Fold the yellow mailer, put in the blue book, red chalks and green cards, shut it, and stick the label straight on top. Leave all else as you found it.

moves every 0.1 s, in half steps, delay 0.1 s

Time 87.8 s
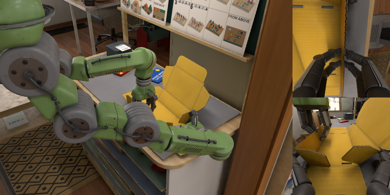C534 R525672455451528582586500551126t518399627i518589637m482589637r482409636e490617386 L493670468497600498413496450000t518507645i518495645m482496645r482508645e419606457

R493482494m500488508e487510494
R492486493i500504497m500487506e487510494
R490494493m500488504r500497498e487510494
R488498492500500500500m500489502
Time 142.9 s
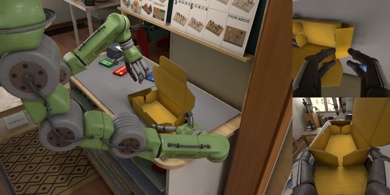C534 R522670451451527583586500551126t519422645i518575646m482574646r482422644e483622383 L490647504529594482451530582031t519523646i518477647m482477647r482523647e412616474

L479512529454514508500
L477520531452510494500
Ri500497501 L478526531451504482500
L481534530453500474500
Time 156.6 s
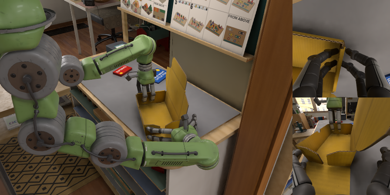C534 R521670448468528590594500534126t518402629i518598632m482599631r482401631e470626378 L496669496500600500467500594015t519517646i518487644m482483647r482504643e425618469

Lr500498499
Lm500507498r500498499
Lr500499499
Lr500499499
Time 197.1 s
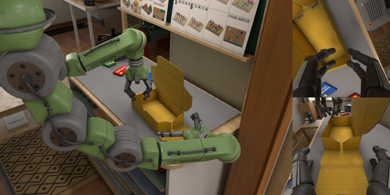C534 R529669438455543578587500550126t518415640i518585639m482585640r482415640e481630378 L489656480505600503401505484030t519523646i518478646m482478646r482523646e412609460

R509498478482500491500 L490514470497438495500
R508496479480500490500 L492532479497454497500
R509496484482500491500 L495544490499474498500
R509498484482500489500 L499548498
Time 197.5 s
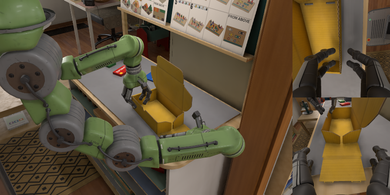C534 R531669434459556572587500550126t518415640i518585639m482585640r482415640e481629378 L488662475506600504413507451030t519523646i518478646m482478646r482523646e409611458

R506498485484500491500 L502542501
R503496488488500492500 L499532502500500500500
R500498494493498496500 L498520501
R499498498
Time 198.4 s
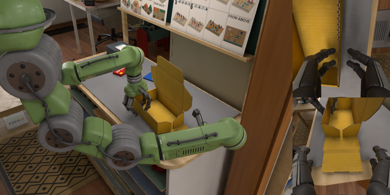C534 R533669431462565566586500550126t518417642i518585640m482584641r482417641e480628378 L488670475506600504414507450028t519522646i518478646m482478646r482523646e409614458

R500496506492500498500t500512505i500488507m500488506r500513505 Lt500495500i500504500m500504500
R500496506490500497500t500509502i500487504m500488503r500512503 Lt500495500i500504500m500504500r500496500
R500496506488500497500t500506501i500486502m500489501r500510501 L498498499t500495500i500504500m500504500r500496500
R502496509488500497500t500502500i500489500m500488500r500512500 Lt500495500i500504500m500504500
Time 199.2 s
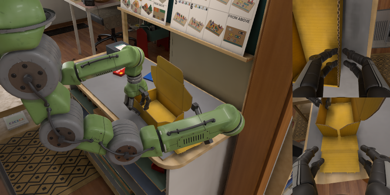C534 R534669434464575556587504550101t518437647i518554647m482553647r482447647e481627382 L488670475506600504414507450005t519508646i518488646m482488646r482513646e409614458

R500496508488500497500t500510500i500488500m500488500r500512500 Lt500496500i500505500m500504500r500496500
R500498506488500497500t500509500i500488500m500488500r500512500 Li500502500m500505500r500496500
R500498508488498497500t500509500i500488500m500488500r500512500 Lt500501500i500499500m500499500r500496501
R502496509488498497500t500510500i500488500m500488500r500512500 Lm500499500r500496501
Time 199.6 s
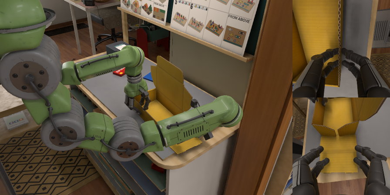C534 R535669435466580549586506550073t518450647i518539647m482538647r482462647e482626384 L488670475506600504414507450002t519507647i518489647m482490647r482509646e409613458

R502496509488500497500t500510500i500488500m500488500r500512500 Lr500495500
R502496509488500497500t500510500i500488500m500488500r500512500 Lt500491496i500513495m500513495r500490495
R494496515491500495500t500511500i500488500m500488500r500512500 Lt500479488i500530483m500530483r500474483
R480498525493500494500t500512500i500495500m500495500r500505500 Lt500470480i500542470m500542469r500462469
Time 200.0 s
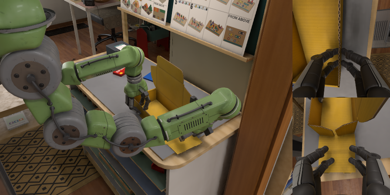C534 R535669437468584543586508550046t518463647i518525647m482524647r482476647e482624387 L488670475506600504414507450000t519505646i518491646m482491646r482505646e409614458

R468500530491500489500t500512500i500494500m500495500r500505500 Lt500470479i500542468m500542468r500461468
R466496532488498484500t500513500 Lr500462469
R466494532487498480500t500505499i500492498m500492498r500508498
R470492533490500476500t500514495i500477491m500477491r500522491
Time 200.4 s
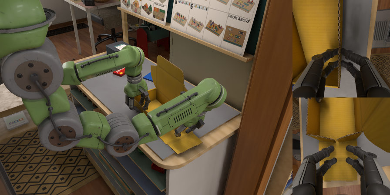C534 R529669444477591536587503550025t518478647i518519646m482518646r482482646e475627389 L488670475506600504414507450000t519504645i518492646m482492646r482504645e409614458

R473494536496500478500t500503499i500497499m500497499r500502499 Lr500462470
R480496540502500480500t500511497i500491496m500491496r500509496
R486498542505500483500t500497502i500512504m500512504r500488504
R490500543508500486500i500512504
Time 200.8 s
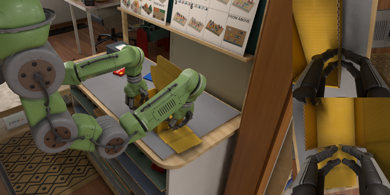C534 R525668452491593535586490550006t518487644i518509643m482509643r482491643e468631390 L488670475506600504414507450000t519504645i518492646m482492646r482505645e409614458

R494502542508500486500i500515505
R496504543509500484500t500497501i500511503
R499502518507500492500t500498501
R502500480498500508500 Le502512501
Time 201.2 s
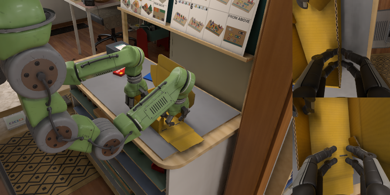C534 R525669459499591540585480549024t518481646i518521647m482518646r482481646e465633391 L488670475506600504414507450000t519503645i518491646m482493645r482505645e409613458

R504498451493500519500
R504498443489500522500i500502500
R495500453489500524500
R482500470489500524500t500501500i500496499
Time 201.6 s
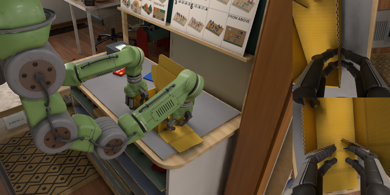C534 R525669449485593535587495549028t518480647i518524648m482519646r482481646e469630390 L488670475506600504414507450000t519503645i518492646m482493646r482505645e409615458

R469502493487500523500i500495499
R458504517487498523500
R454502530487498523500
R451500532488500521500t500499500
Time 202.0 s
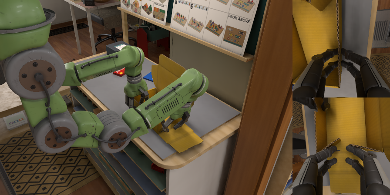C534 R517670450470592526586514550022t518482647i518520647m482519646r482481646e472625393 L488670475506600504414507450000t519504645i518492646m482493646r482505645e409615458

hold
R500496500501500498500i500499500
R527494485511500484500
R548492470516502473500t500499500
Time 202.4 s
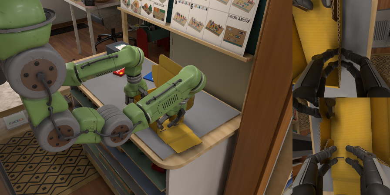C534 R516669452469592525586515550021t518481647i518519647m482519646r482481646e472625394 L488670475506600504413507451000t519504645i518492646m482493646r482505645e409615458

R554492451523502479500
R545492432529502494500
R537494417531500507500 L498500499
R531496407532500513500
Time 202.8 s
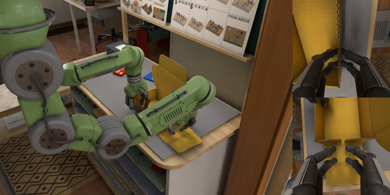C534 R527668439475587543587500550022t518481647i518519647m482519646r482481646e472628385 L488670475506600504414507450000t519504645i518492646m482493646r482505645e409615458

R532498403530500517500
R535500402529500517500
R534506410521500512500
R533514422513500506500
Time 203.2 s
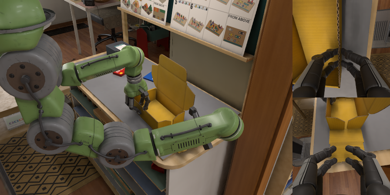C534 R534668420466573559587500550022t518481647i518519647m482519646r482481646e479625376 L488670475506600504414507450000t519504645i518492646m482493646r482505645e409615458

R525516441505500504500 Lt499472481i500542467r500462471
R518514459
R508508479
R502502492
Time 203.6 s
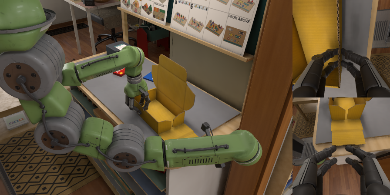C534 R539671411464570561587500550022t518481647i518519647m482519646r482481646e484623372 L488670475506600504414507450000t518504645i518492646m482493646r482505645e409615458

hold
hold
hold
L498496501497500497500
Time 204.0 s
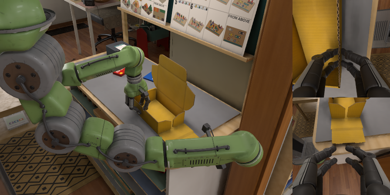C534 R539671410465571561587500550022t518481647i518519647m482519646r482481646e484623372 L488670475506600504414507450000t518504645i518492646m482493646r482505645e409615458

L496492505492500493500
L494488507486500492500
L491488508482500491500
L493490508484500491500
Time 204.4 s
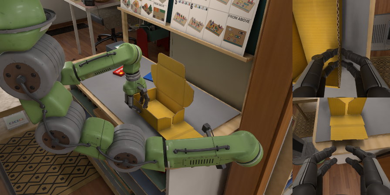C534 R539671410465571561587500550022t518481647i518519647m482519646r482481646e484623372 L488668476511599495414507449000t518504645i518492646m482493646r482505645e406615459

R498498501 L494492507490500493500
R495498509 L497494503495500496500
R490500520501498498500
R484500535
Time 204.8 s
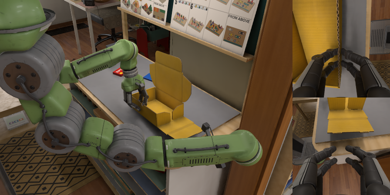C534 R538671412465571561587500550022t518481647i518519647m482519646r482481646e483624373 L488667476514598490414507449000t518504645i518492646m482493646r482505645e405615460

R481500543500496500500
R484498539 L496502499504500501500
R487498530500498500500 L499504498508500502500
R488494519 L502508494513500506500
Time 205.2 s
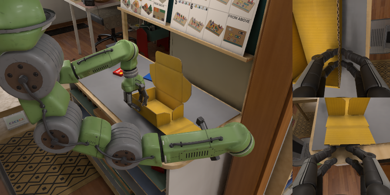C534 R535671420463571560585500552022t518481647i518519647m482519646r482481646e481625376 L487668476513599492414508449000t518504645i518492646m482493646r482505645e405615459

R489486518502498499500 L503510490516500509500
R488478521503490490500 L503508490516500509500
R484472527506480481500i500501500 L502504494512500508500
R481472530507472475500
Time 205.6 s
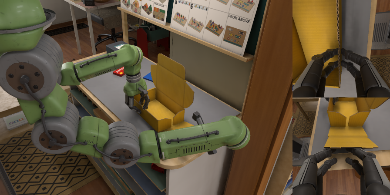C534 R533668424464572559582493558022t518481647i518519647m482519646r482481646e479625377 L488670475507600503414507450000t518504645i518492646m482493646r482505645e409615458

R481474530506468471500 L498500499
R483478529506466471500
R486482525508466471500
R486484525508466471500
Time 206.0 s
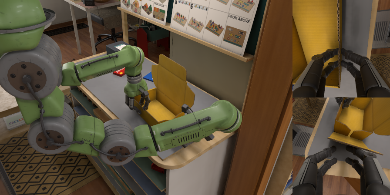C534 R530663430466576555562474574023t518481647i518520647m482519646r482481646e476626380 L488670475506600503414507450000t518504645i518492646m482493646r482505645e409615458

R486486525508466471500i500499499
R486490525510464474500
R489494524512464474500 Lt500472481i500542466r500463472
R489494524514464475500
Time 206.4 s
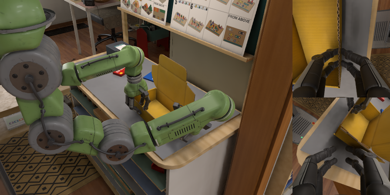C534 R528661435468579552535459584022t518481647i518518646m482519646r482481646e475627382 L488670475506600503414507450000t518504645i518492646m482493646r482505645e409615458

R489494524515464475500i500501501
R489496524515464477500
R491498522517464478500
R494496521521466479500
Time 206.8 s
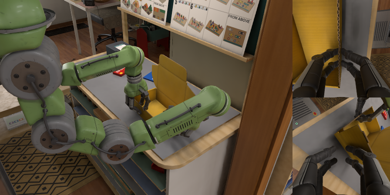C534 R526661440467578553505445584022t518481647i518519647m482519646r482481646e475629384 L488670475506600503414507450000t519504645i518492646m482493646r482505645e409615458

R493498519523466479500
R493500517523466479500
R493500517525468480500
R493500519526470483500
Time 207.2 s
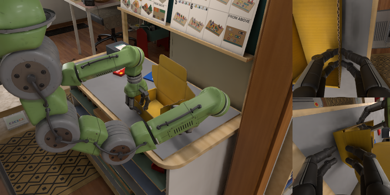C534 R525661444464573558477433571022t518481647i518518647m482519646r482481646e476631384 L488670475506600503414507450000t519504645i518492646m482493646r482505645e409615458

R492498521527476485500
R488500521526486495500
R486502521522494504500i500502501
R486504521
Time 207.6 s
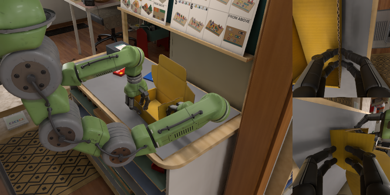C534 R524661448460564566466423554019t518481647i518515645m482516645r482481646e476632384 L488670475506600504414507450000t519504645i518492646m482493646r482505645e409615458

R483506522500500500500i500505502
R481502522484502491500i500508503m500506502
R481500522471502485500i500511504m500508503
R484500518476500489500i500513505m500509504
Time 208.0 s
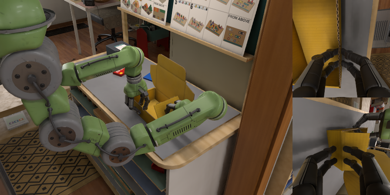C534 R522661451464571560463430560015t518481647i518511643m482513644r482481646e474632386 L488670476506600504414507450000t518504645i518492646m482493645r482505645e409615458

Ri500515505m500510504e495510509
Ri500514504m500504501 L501496496501502498500
Ri500508502m500499499
Ri500500501m500497499
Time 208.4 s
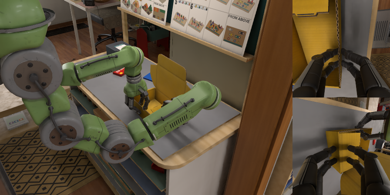C534 R521661452465574557461433563030t518481647i518526648m482522647r482481646e474632387 L488670475506600504414508450000t519504645i518492646m482493645r482505645e408615458

Ri500494499
Ri500493498m500497500
R496502499i500493498m500496500
Ri500494498
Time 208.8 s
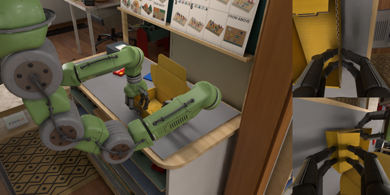C534 R521661452465574557461433563026t518480647i518522647m482521647r482481646e474632387 L488670475506600504414508450000t519504645i518492646m482493645r482505645e409615457

Rt500501500i500495498
hold
R498506499493500496500i500496499m500496499
R499514504482498491500
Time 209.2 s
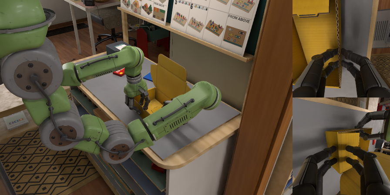C534 R521661452465575556460434564022t518481647i518519646m482520647r482481646e474632387 L488670475506600504414508450000t519504645i518492646m482493645r482505645e409615457

R498520508473496484500
R497520510468498480500i500497500 Lt500472481i500543465
R496516507466500480500m500497499
R494516505466502480500
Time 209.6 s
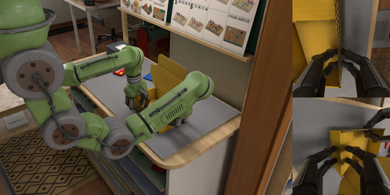C534 R521664454475588540451453574021t518481647i518518646m482518646r482481646e473631392 L488670475506600504414508450000t519504645i518492646m482493645r482505645e409615457

R493518504464502479500
R493520504464502479500i500499500m500499500
R494518505464502479500i500499500m500499500
R495516503466502480500r500501500
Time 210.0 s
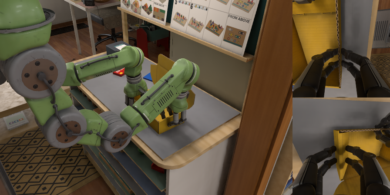C534 R521668454489598518447479582021t518481647i518518646m482518646r482480646e470631398 L488670475506600504414508450000t519504645i518492646m482493645r482505645e409615457

R495514503470502483500m500499500
R496510501475502485500i500499501m500500501
R496506499484500489500i500500501
hold
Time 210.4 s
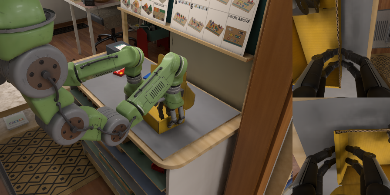C534 R520669455500600501446499584022t518481647i518519647m482519647r482481647e469630402 L488670475506600504414508450000t519504645i518492646m482493645r482505645e409615457

R497502497496502499500t501501500
R499502498498502499500
hold
Ri500499499
Rt499509496i500487495m500487495r500512496
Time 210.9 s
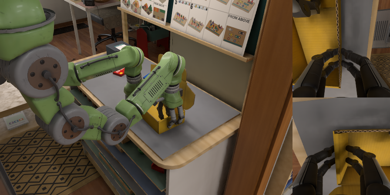C534 R520670455500600500446500584022t519481647i518519647m482519647r482480647e468630402 L488670475506600504414508450000t519504645i518492646m482493645r482505645e409615457

R499502496t499517493i500475489m500476489r500523490
Rt499523489i500468483m500468483r500532484
R499500496t500522490i500470485m500471485
R499500496i500473486m500473486r500529485
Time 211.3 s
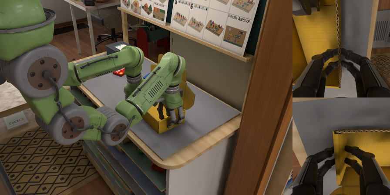C534 R521670454500600500446500584008t518486645i518510644m482510644r482486645e468630402 L488670475506600504414508450000t519504645i518492646m482493645r482505645e408615457

R499498498i500480491m500480491r500526487
hold
Li500543464r500463473
R498498499
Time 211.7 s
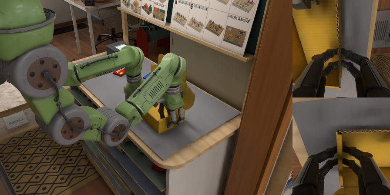C534 R521670454500600500446500584004t518488644i518508644m482508644r482488644e468630402 L488670475506600504414508450000t519504645i518492646m482493645r482505645e408615457

hold
R499500498
hold
R501500498
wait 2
R499502498t500514493i500482491m500482490r500522488
R499504498t500511496i500487495m500487494r500518492
R499506498t500508497i500491497m500491496r500514494
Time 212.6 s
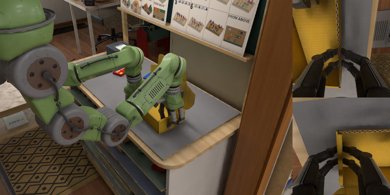C534 R521670453500600500446500584004t518489644i518508644m482508644r482489644e468630401 L488670475506600504414508450000t519504645i518492646m482493645r482505645e409615457

R499510498t500507498i500493498m500493497r500512495
R498512499t500505498i500495498m500494498r500510496
R498514499t500504498i499496498m499495498r499508496
Rt500503499i499496499m499496499r499507497
